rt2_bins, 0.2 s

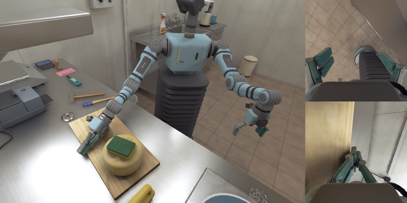R 603 -566 34, 68 -56 -47, 36 -30 88, 0. L 552 213 44, 0 0 -100, 0 -100 0, 120. Camera 1026 -329 639, -78 10 -62, 8 100 5

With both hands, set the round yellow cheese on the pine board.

0 142 134 129 130 132 151 255 128 128 128 128 128 128 0
